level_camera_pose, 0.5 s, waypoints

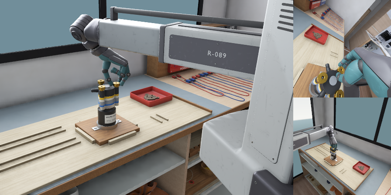R -99 372 1046, 0 100 0, 93 0 37, 20, tips 15 29 122, 23 63 123, 6 66 123, -8 28 65, -17 31 56. Base. Camera 572, 1 38 92, 100 -3 0
R475593512500600500593500537020t500500500i500500500m500500500r500500500l500500500 B500500500

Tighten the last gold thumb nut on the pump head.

R475593511501600500499500600027t500497500i500503500m500503499l500500502
